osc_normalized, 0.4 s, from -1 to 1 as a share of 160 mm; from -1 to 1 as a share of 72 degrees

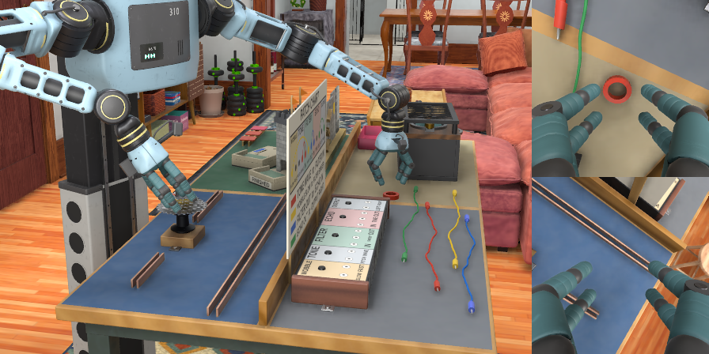R 373 -240 1009, 41 34 -85, 83 -53 18, 61, tips 19 -39 131, 19 39 131, -19 39 131, -19 -38 131. L 453 514 878, 0 0 -100, -70 -72 0, 44, tips 19 30 131, 19 -30 131, -19 -30 131, -19 30 131. Base. Camera 1351 -1287 1482, -56 77 -29, 81 59 -1

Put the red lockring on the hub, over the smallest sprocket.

[0.002, 0.000, -0.001, 0.000, 0.000, 0.000, -0.09, 0.000, 0.000, 0.000, 0.000, 0.000, 0.000, 0.000, 0.000, 0.000, 0.000, 0.000, 0.000, 0.009, 0.009, -0.086, 0.000, 0.000, 0.000, 0.21, 0.000, 0.000, 0.000, 0.000, 0.000, 0.000, 0.000, 0.000, 0.000, 0.000, 0.000, 0.000, 0.000, 0.000, 0.000]
